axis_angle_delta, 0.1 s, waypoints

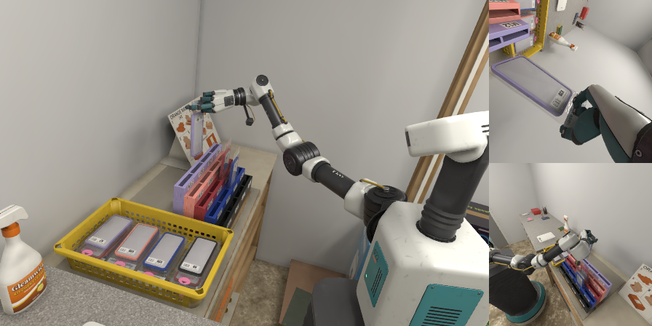R 599 -616 1271, 95 -19 -23, 20 98 0, 38, tips 16 22 124, 21 42 64, 3 108 125, -10 38 59, -21 38 54. Base. Camera 372 523 1650, 2 -89 -45, -99 -9 13

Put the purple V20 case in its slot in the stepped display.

position: -0.2 0.2 -0.4; rotation: -0.20 -0.52 0.83 6.5; gripper: 2.4; thumb: 0.0 0.8 -0.1; index: 0.0 0.0 0.0; middle: 0.1 -0.7 0.1; ring: -0.1 0.0 0.0; little: 0.1 0.0 0.0
base: 0.1 0.0 0.0
